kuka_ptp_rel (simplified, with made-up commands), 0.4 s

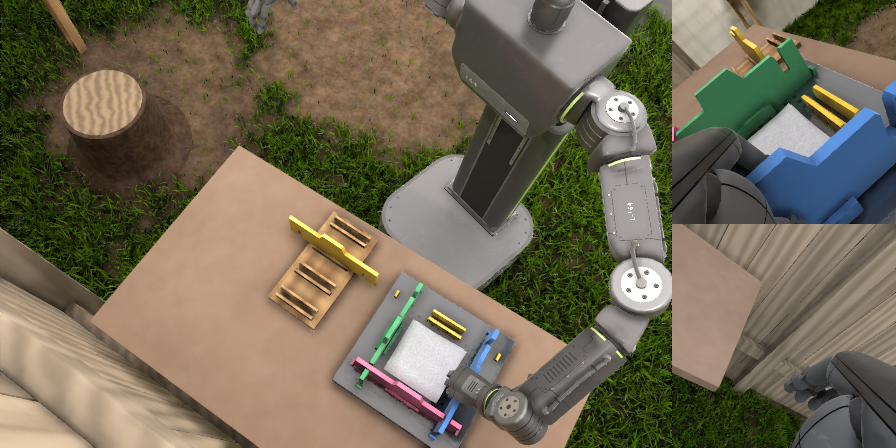R joints -61 69 89 126 87 -81 16, 354 -445 290, 0 0 -100, 100 0 0, 81, tips 13 -10 103, 18 89 104, 3 90 105, -11 90 102, -24 88 86. L joints 87 56 -113 58 140 -71 -90, 522 384 65, -13 2 -99, -20 98 4, 5, tips 12 -29 105, 18 -47 105, 3 -47 105, -11 -45 102, -24 -43 92. Torso joints 712. Base. Camera 826 333 1249, -25 -30 -92, -77 63 0

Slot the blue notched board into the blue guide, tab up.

L: PTP_REL {A1 0.07, A2 0.02, A3 0.12, A4 0.24, A5 -0.16, A6 0.05, A7 0.28}
L: SET_thumb({thumb_x 0.0, thumb_y 12.4, thumb_z 3.2})
L: SET_index({index_x 0.5, index_y -9.2, index_z 3.4})
L: SET_middle({middle_x -0.1, middle_y -2.4, middle_z 0.5})
L: SET_ring({ring_x -0.3, ring_y -2.8, ring_z 0.8})
L: SET_little({little_x 0.2, little_y -1.2, little_z 0.1})
